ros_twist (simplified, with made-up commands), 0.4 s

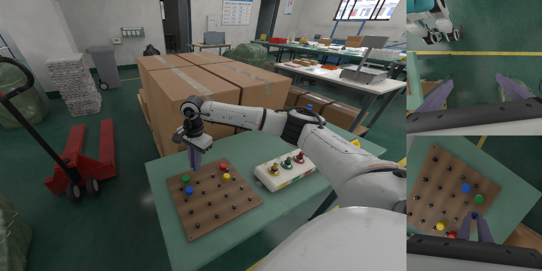R 518 -275 55, 0 0 -100, 97 25 0, 17. L 417 342 281, 0 0 -100, 0 100 0, 128. Base. Camera 142 -50 528, 66 -46 -59, -58 -82 0

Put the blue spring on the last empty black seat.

right_twist: {linear: {x: -0.078, y: -0.165, z: 0.074}, angular: {x: 0.00, y: 0.00, z: 0.00}}
right_gripper: {position: 0.011}
left_twist: {linear: {x: 0.000, y: 0.000, z: 0.000}, angular: {x: 0.00, y: 0.00, z: 0.00}}
left_gripper: {position: 0.128}
cmd_vel: {linear: {x: 0.000, y: 0.000}, angular: {z: 0.000}}
